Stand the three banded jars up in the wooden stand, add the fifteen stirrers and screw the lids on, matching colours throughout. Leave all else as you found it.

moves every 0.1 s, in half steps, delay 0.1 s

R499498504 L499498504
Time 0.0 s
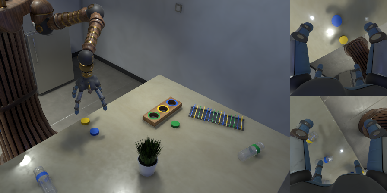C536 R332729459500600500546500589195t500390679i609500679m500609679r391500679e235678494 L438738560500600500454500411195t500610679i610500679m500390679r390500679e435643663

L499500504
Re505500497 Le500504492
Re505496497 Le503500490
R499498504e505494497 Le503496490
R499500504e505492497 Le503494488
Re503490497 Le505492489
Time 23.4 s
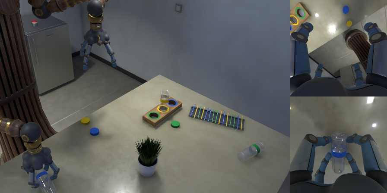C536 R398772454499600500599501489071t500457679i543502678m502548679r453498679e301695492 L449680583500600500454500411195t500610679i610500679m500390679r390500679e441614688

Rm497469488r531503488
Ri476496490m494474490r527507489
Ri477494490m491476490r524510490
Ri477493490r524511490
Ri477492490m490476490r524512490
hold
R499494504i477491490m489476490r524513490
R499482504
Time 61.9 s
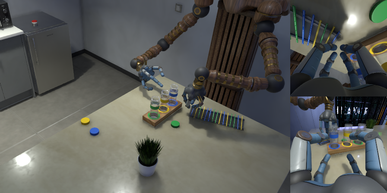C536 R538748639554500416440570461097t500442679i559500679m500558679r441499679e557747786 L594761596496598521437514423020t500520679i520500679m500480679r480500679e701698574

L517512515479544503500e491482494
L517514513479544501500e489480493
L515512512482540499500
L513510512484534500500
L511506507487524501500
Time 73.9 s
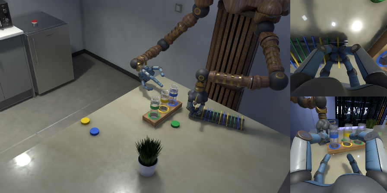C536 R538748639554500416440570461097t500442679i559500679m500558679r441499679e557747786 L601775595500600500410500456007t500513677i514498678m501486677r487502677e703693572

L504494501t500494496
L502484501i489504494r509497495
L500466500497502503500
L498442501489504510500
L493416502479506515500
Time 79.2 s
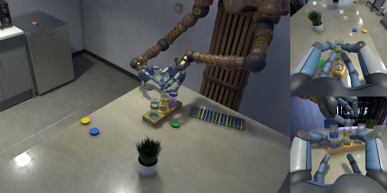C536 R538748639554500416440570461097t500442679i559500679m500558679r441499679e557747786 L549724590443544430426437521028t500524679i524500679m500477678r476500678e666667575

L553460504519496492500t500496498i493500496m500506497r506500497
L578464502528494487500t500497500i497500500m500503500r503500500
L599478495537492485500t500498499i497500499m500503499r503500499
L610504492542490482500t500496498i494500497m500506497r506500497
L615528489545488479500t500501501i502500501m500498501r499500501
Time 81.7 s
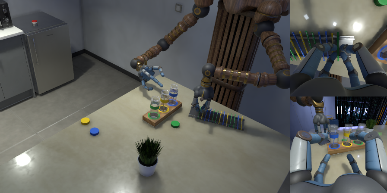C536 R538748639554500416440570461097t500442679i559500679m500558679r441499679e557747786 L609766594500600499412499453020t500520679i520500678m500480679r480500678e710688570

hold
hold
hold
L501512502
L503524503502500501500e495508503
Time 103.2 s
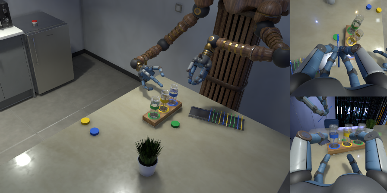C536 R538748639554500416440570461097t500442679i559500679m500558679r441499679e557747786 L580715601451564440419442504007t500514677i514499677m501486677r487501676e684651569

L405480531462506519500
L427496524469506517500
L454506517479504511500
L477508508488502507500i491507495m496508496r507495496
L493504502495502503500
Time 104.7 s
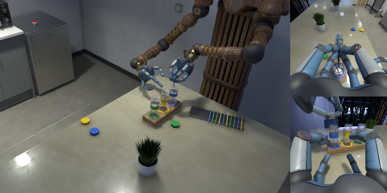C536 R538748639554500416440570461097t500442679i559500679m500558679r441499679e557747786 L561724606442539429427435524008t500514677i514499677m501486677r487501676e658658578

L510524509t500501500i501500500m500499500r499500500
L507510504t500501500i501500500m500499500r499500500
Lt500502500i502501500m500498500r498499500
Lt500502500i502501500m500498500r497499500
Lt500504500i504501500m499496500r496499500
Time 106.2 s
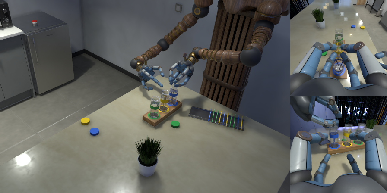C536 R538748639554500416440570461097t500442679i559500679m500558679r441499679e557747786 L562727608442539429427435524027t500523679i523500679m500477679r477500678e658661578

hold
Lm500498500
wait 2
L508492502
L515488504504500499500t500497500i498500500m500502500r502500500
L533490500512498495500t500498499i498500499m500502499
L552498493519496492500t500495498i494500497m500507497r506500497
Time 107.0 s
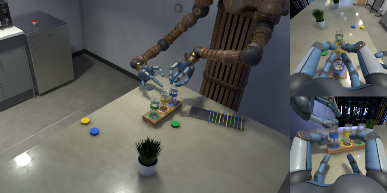C536 R538748639554500416440570461097t500442679i559500679m500558679r441499679e557747786 L564726608442542430427436522027t500523679i523500679m500476679r476500679e661660576

L571512482528494487500t500498500i497500500m500503500r503500500
L584526472538492483500t500498499i497500499m500503499r503500499
L592536466542490480500t500496498i494500497m500506497r506500497
L594544465545490479500t500501501i502500501m500499501r499500501
L594548467545490479500t500499500i498500500m500502500r502500500
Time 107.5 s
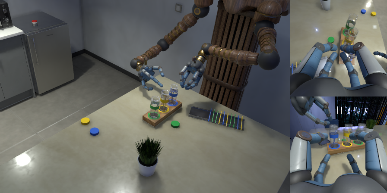C536 R538748639554500416440570461097t500442679i559500679m500558679r441499679e557747786 L588735601457572446416446494016t500518677i517500676m500483676r483500676e690661567

L591550468543488478500t500496499i495500498m500505498r506500498
L587554467543486476500t500501501i502500501m500498501r499500501
L583560466544486474500t500499499i499500499m500502499r502500499
L581566466542486474500t500503502i505500503m500495503r495500503
L577570468540486473500t500502501
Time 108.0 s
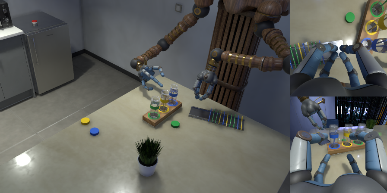C536 R538748639554500416440570461097t500442679i559500679m500558679r441499679e557747786 L610749594478594473410470469015t500518677i517500676m500483677r484500677e718665566

L565566474535486476500
L551558480528488479500
L535544486521492485500
L521528491513496489500
L511512499
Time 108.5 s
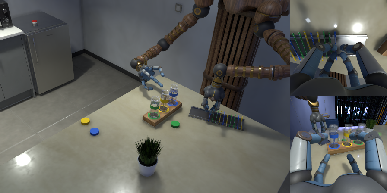C536 R538748639554500416440570461097t500442679i559500679m500558679r441499679e557747786 L625766589499600500411499455020t500520679i520500678m500480679r480500679e725671568

hold
L501498502
hold
hold
hold
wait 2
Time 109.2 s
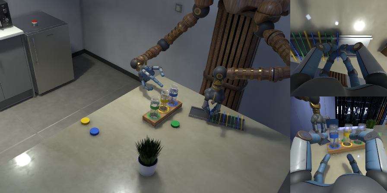C536 R538748639554500416440570461097t500442679i559500679m500558679r441499679e557747786 L625766589500600500411500455020t500520679i520500678m500480679r480500679e725671568

hold
L501512502500498500500
L501526502
L502530501
L502526501
L492514506
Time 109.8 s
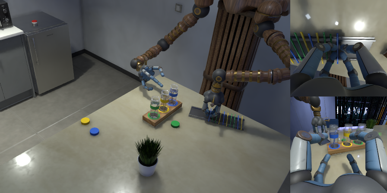C536 R538748639554500416440570461097t500442679i559500679m500558679r441499679e557747786 L625773589500600500411500454020t500520679i520500678m500480679r480500679e724675568

L483504508
L490502506
L504506501t500498500i498500500m500503500r503500500
L508508500t500496500i496500500m500505500r505500500
L504508499t500496500
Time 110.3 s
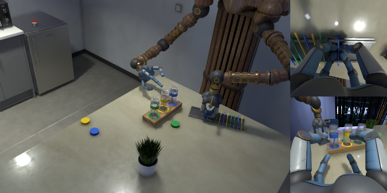C536 R538748639554500416440570461097t500442679i559500679m500558679r441499679e557747786 L623775589500600500411500454015t500517679i518500679m500483679r483500679e722677568

L502504501t500499500i498500499m500502499r502500499
Lt500497498i494500497m500506496r507500496
Lt500493496i490500494m499511494r512500493
Lt500492496i489500494m499512494r512500493
Lm498510495r510499495
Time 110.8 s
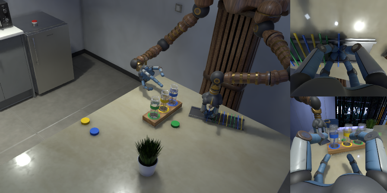C536 R538748639554500416440570461097t500442679i559500679m500558679r441499679e557747786 L623775589500600500411500454007t500514677i514499677m502487677r487502677e722677568

L503490503i492502496r508497496
L501476502498500501500r508496496
L497450503490504506500i492503495
L492422506485506510500
L485398510477510517500e508438494
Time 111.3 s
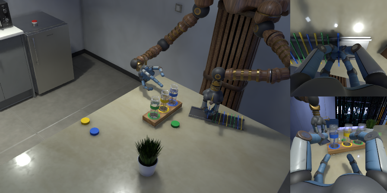C536 R538748639554500416440570461097t500442679i559500679m500558679r441499679e557747786 L621762590494599492410491458007t500514677i514499676m502487677r487502677e724671568

L474382514467512522500
L458380520462514525500i492504495m496508495r508495495
L442384524462514525500
L425392526460514525500
L412402528458514524500t500494496i492505496r508494496
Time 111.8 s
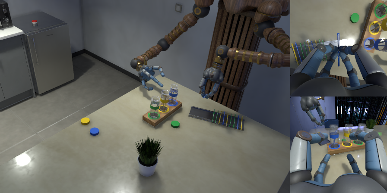C536 R538748639554500416440570461097t500442679i559500679m500558679r441499679e557747786 L608733593471588463411461476007t500514677i514499676m502487676r487502677e716654566

L401414532459512522500
L393424536457512522500
L386436538455510523500
L385452538455510521500
L393472536459508520500
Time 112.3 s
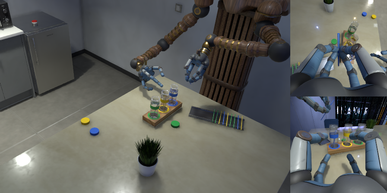C536 R538748639554500416440570461097t500442679i559500679m500558679r441499679e557747786 L578713601451561438420440505007t500514677i514499677m502487677r487501677e680645570

L407488529464508517500i491506495m495508496r508494495
L435502520472506511500
L463508513481502508500
L486508507
hold
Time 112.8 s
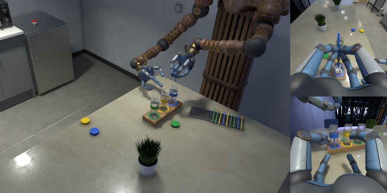C536 R538748639554500416440570461097t500442679i559500679m500558679r441499679e557747786 L561712606443541428426436521007t500514677i514499677m502487677r487501677e659647578

Lt501495497i491507495m494508495r508493495
hold
hold
hold
L501506496
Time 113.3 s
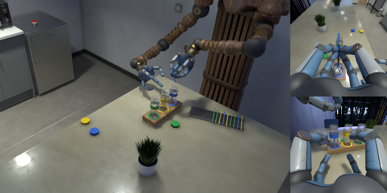C536 R538748639554500416440570461097t500442679i559500679m500558679r441499679e557747786 L561712606443541429426436522007t500514677i514500677m502487677r487501677e659647578

L500514494502502501500
L500528494
L502540499502500501500
L509546506502500501500
L513546512t501496498i494504497m496506497r506496497
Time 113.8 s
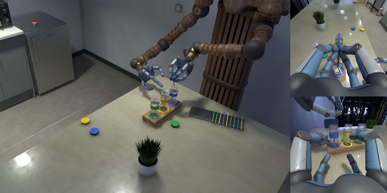C536 R538748639554500416440570461097t500442679i559500679m500558679r441499679e557747786 L561723606443542430427435521007t500514677i514500677m502487677r487501677e658653578

L513534514t500499499i498502499m498502499r502498499
L512522509t500501500i501500500m500499500r499500500
L507510504t500501500i501500500m500499500r499500500
Lt500502500i502501500m500498500r498499500
Lt500502500i502501500m499498500r498499500
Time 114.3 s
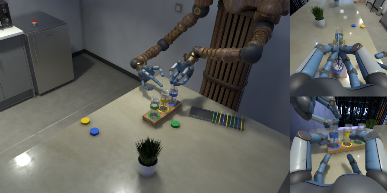C536 R538748639554500416440570461097t500442679i559500679m500558679r441499679e557747786 L562727607443542430427435521012t500517677i517499677m502485677r485502677e657657578

L504498501t500503500i503501500m499497500r497499500
hold
Li501500500
Lt500502501i502500501m499497501r496500501
L506498500t500503501i503500501m499496501r496499501
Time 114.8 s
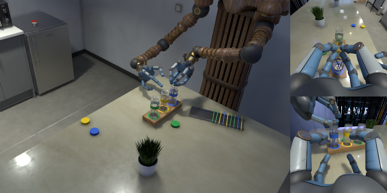C536 R538748639554500416440570461097t500442679i559500679m500558679r441499679e557747786 L562727607443542430427435521019t500520678i519500677m501481677r481501678e657657578

Lm499496501r496499501
Lt500502501i503500501m499497501r497499501
hold
hold
L508492502502500501500
L515488504504500499500t500498500i498500500m500502500r502500500
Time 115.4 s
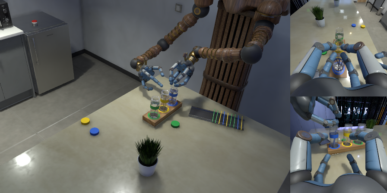C536 R538748639554500416440570461097t500442679i559500679m500558679r441499679e557747786 L563727607443542430427435521025t500523679i522500678m500478678r478500679e658657578

L533490500509498496500t500497499i497500499m500503499r503500499
L552496493519496492500t500494497i492500496m500508496r508500496
L574510480528494489500t500499500i499500500m500501500r501500500
L591524470535494484500t500498499i497500499m500503499r503500499
L600536464541492480500t500496498i494500497m500506497r506500497
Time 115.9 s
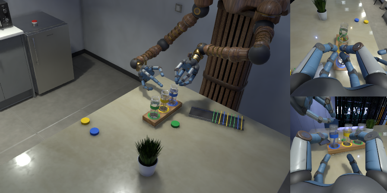C536 R538748639554500416440570461097t500442679i559500679m500558679r441499679e557747786 L576728605449557436422438508016t500519678i518500677m500482677r482500677e676655571

L603544463543490478500t500502501i502500502m500497502r498500502
L601548463543488478500t500503502
L597552461543488478500
L595556461543488476500m500498501
L595562463542486474500r499500500
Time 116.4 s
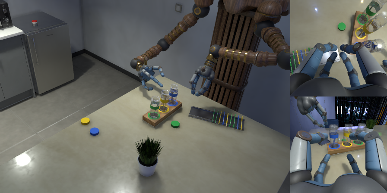C536 R538748639554500416440570461097t500442679i559500679m500558679r441499679e557747786 L603742596468586461412458478020t500520679i520500679m500480679r481500679e712656566

L590568466540486473500
L583570468538486475500
L570566471533486476500
L556560477528488479500
L539544485521492485500
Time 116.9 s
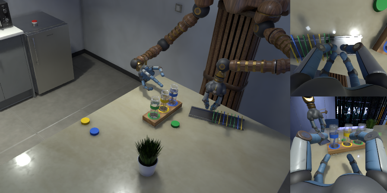C536 R538748639554500416440570461097t500442679i559500679m500558679r441499679e557747786 L626761588493599492410490457021t500520679i520500679m500480679r480500679e728662567

L523528490513494491500
L513512497505498495500
hold
L501498502
hold
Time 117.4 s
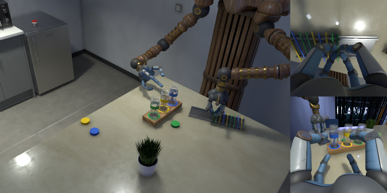C536 R538748639554500416440570461097t500442679i559500679m500558679r441499679e557747786 L630766586499600500411499454021t500520679i520500679m500480679r480500679e729665568

hold
hold
hold
L499500502
hold
hold
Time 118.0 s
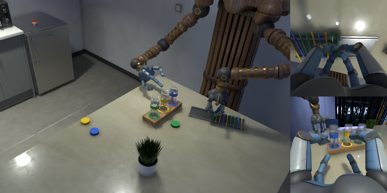C536 R538748639554500416440570461097t500442679i559500679m500558679r441499679e557747786 L630767586499600500411499454021t500520679i520500679m500480679r480500679e728665568

hold
L503510503501498498500
L505522505
L503528505
L501524504498500499500
L492514506
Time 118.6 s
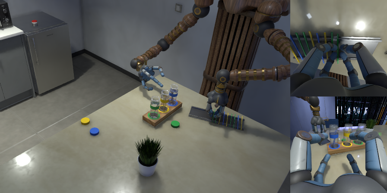C536 R538748639554500416440570461097t500442679i559500679m500558679r441499679e557747786 L630772587500600500412500453021t500520679i520500679m500480679r480500679e727668568

L483504508
L488504505
L502508501t500497500i497500500m500503500r503500500
L506508500t500495500i495500500m500505500r505500500
L506506500t500497500i497500500m500503500r503500500
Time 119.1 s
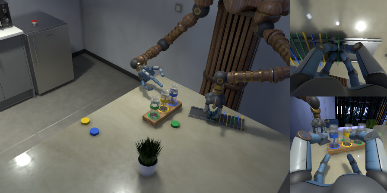C536 R538748639554500416440570461097t500442679i559500679m500558679r441499679e557747786 L628774587501600500412501453018t500519679i519500679m500481679r481500679e725670568

L504504501t500497498i494500497m500506497r506500497
Lt500494496i490500494m500510494r510500494
Lt500492495i487500492m500513492r514499492
Li489501494m499510494r511499494
L502498501i490502495m498509495r509498495
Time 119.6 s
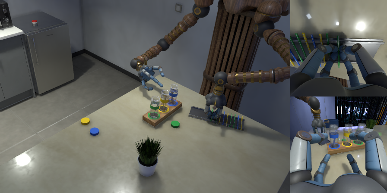C536 R538748639554500416440570461097t500442679i559500679m500558679r441499679e557747786 L628775587501600500412500453008t500514677i514498677m501487676r487502677e725670568

L501488502i491503495r508497496
L499476502498500501500
L496450501495502505500
L487426501489504510500
L473402499482508514500e501440496
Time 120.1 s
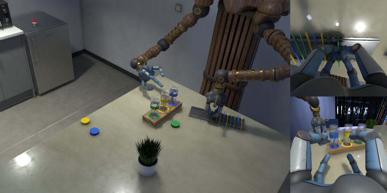C536 R538748639554500416440570461097t500442679i559500679m500558679r441499679e557747786 L628767587498600497411497454008t500514677i513499677m501487677r487502677e727665567

L459388498477510517500i491504495r509496495e488432497
L441388495472512520500e474438497
L423396492470512519500e458444495
L410406489470512519500e439454496
L400414486470510519500i491505495m497509495r509495495e428462498
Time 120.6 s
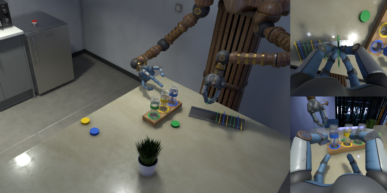C536 R538748639554500416440570461097t500442679i559500679m500558679r441499679e557747786 L611738584480595474410472467008t500514677i513499677m501487677r487501677e719648566

L393426484468510520500e417470501
L386432484468512520500
L382440483468510519500
L381448481466510518500
L377456480464510517500
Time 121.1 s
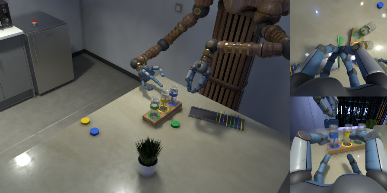C536 R538748639554500416440570461097t500442679i559500679m500558679r441499679e557747786 L579719579462579451414450487008t500514677i513499677m501487677r487501677e695641568

L375464479464510517500i491506495m496509496r509494495
L373472479464508517500
L375482479466508518500
L387492483469508517500
L405504483472506513500
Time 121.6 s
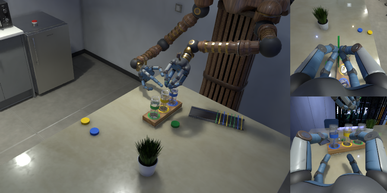C536 R538748639554500416440570461097t500442679i559500679m500558679r441499679e557747786 L541710572447552433423438513008t500514677i514499677m501487677r487501677e668644574

L433510487479504511500
L463512492486502507500
L487508494493502504500i491507495m495509494
hold
hold
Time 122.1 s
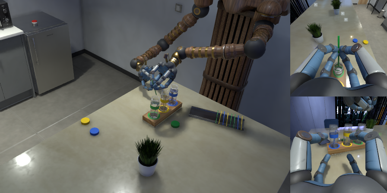C536 R538748639554500416440570461097t500442679i559500679m500558679r441499679e557747786 L530712570443541429427436522008t500514677i514500677m501487677r487501677e660649577

hold
hold
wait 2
L504498499
hold
hold
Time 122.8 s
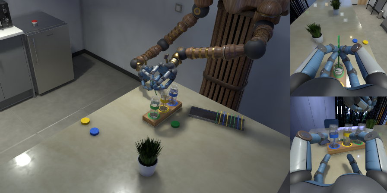C536 R538748639554500416440570461097t500442679i559500679m500558679r441499679e557747786 L530712569443541429427436522008t500514677i514500677m501487677r487501677e660649577

hold
L501504496
L500514494t501493497i491507495m494509495r508493495
L501528496
L504540501499500502500
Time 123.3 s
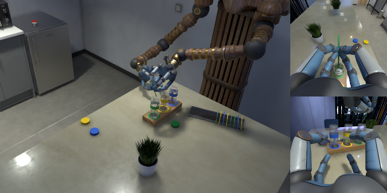C536 R538748639554500416440570461097t500442679i559500679m500558679r441499679e557747786 L530716568443541429427436522008t500514678i514500677m501487677r486501677e659651577

L510548509
L515548514t501495497i493504496m496507496r507496497
L515536514t500498499i498502499m498502499r502498499
L512522509t500501500i501500500m500499500r499500500e491510504
L507510504t500501500m500499500e493506504
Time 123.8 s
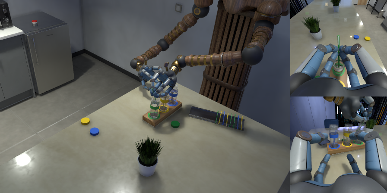C536 R538748639554500416440570461097t500442679i559500679m500558679r441499679e557747786 L532727571442540429427435523011t500516678i515499678m501485677r485501677e658658578

L504502501t500502500i502501500m500498500r498499500e498506501
Lt500502500i502501500m499498500r497499500e500502500
Lt500504500i504501500m499496500r495499500
Lt500504500i504501500
Lm500497500
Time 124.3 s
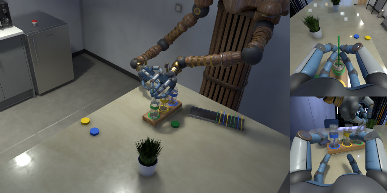C536 R538748639554500416440570461097t500442679i559500679m500558679r441499679e557747786 L532727571442540429427435522019t500520678i519500678m501481677r481501677e658658578

Li503500501m500497501r498500501
Lt500502501m500497501r498500501
Li502500501
Lm499498501r498499501
hold
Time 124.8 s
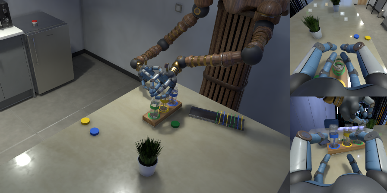C536 R538748639554500416440570461097t500442679i559500679m500558679r441499679e557747786 L532727571442540429427435522024t500522679i522500679m500478678r478500678e658658578

Li501500500
hold
Lt500502500i503500500m500497500r498500500
hold
Lt500502500r498500500
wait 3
L508490500
L517482498502500499500t500497500i498500500m500502500r503500500
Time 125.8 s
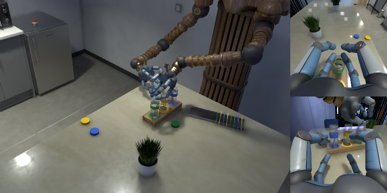C536 R538748639554500416440570461097t500442679i559500679m500558679r441499679e557747786 L532727571442540429427435522030t500525679i525500679m500475678r476500679e659658577

L537478487509498496500t500495500i495500500m500504500r504500500
L559478472516498494500t500496500i496500500
L584482458523496490500t500497498i496500498m500504498r504500498
L606492451528494487500t500499500i499500500m500501500r501500500
L621506457531494485500m500501500
